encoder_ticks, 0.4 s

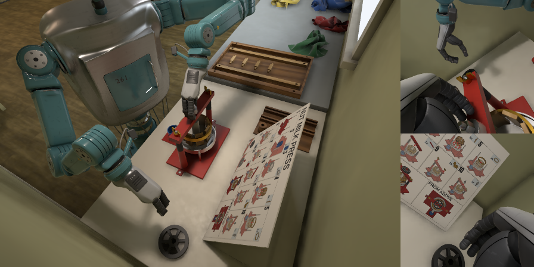R joints 53 21 -18 103 28 -98 15, 594 -215 932, 0 0 -100, 98 18 0, 33, tips 15 23 125, 21 71 125, 4 71 125. L joints 112 40 -94 121 80 -56 33, 451 50 991, 0 0 -100, -58 81 0, 40, tips 14 -19 124, 21 -74 125, 4 -74 125. Torso joints 242. Base. Camera 857 -245 1482, -50 39 -78, 67 74 -6
2651,2290,1840,3216,2368,929,2213,33,15,23,125,21,71,125,4,71,125,3323,2507,981,3430,2964,1411,2418,40,14,-19,124,21,-74,125,4,-74,125,242,0,0,2048

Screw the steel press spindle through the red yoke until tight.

2651,2290,1840,3216,2368,929,2213,33,15,22,125,21,71,125,4,71,125,3323,2519,982,3442,2965,1409,2417,39,15,-20,124,21,-74,125,4,-74,125,242,0,0,2048
